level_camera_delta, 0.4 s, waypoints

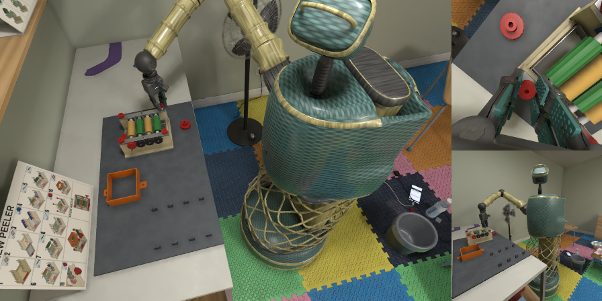R -349 870 919, 1 100 -1, -74 0 -67, 22. Base. Camera 1012, -3 81 59, 100 4 0

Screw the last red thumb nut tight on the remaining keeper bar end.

R500503503500500500490 B500500500
